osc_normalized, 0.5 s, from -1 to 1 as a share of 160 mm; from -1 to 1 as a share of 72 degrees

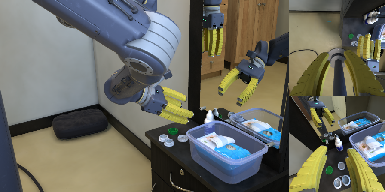R 607 3 114, 88 3 -48, -14 -94 -30, 57. L 535 154 229, 0 0 -100, 33 -95 0, 42. Camera 199 -868 568, 27 88 -39, 95 -31 -3

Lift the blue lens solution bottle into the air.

[0.041, -0.014, -0.267, -0.223, -0.156, 0.128, -0.03, -0.095, -0.156, -0.005, -0.001, 0.003, -0.275, 0.24]
